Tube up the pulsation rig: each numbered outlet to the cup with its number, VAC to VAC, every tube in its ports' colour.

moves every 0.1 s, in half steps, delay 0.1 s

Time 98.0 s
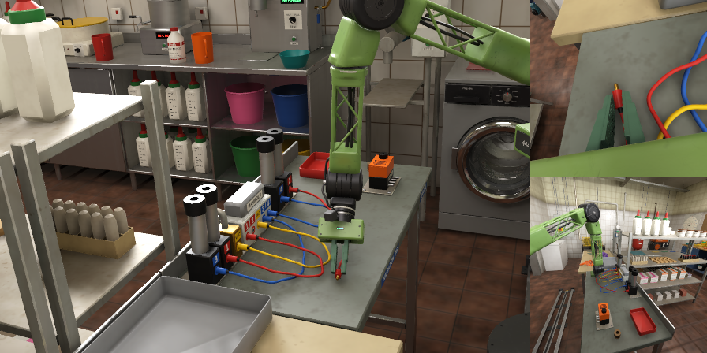C523 R529707574484570430402500522013e557550622

R467434535500542500500
R455446544500550500500
R453460546500554500500
R454476548502554500500
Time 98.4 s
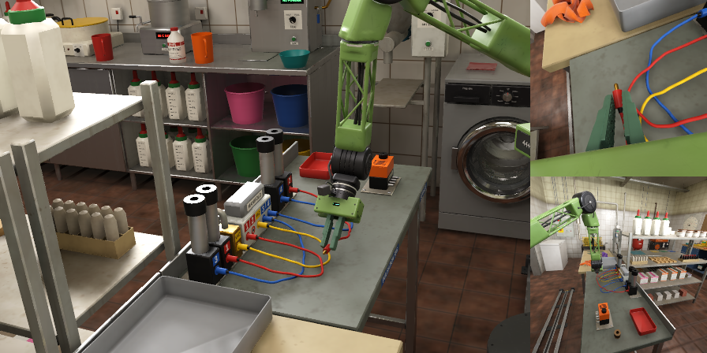C523 R522694582464570438414500551013e564537625

R452482548502554502500
R454488550500556502500
R456494550500556500500
R456494550502556500500
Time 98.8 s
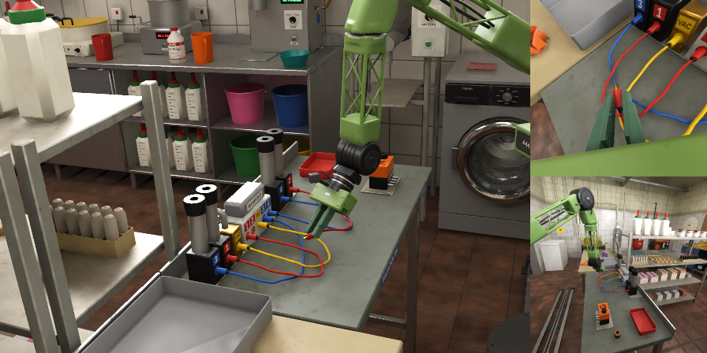C523 R512690593442570458442500581013e568532624

R456496550502556500500
R456500550500556500500
R456502552500556500500
R456504552502554500500
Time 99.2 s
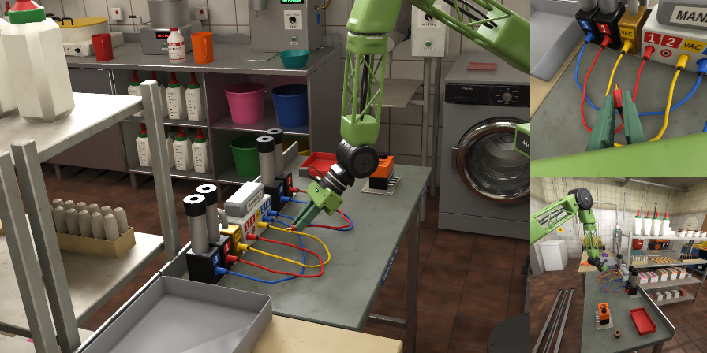C523 R502690604430570485480501598013e569532620

R456508550502554502500
R458516549502554502500
R458524549502550500500
R457532544500542500500
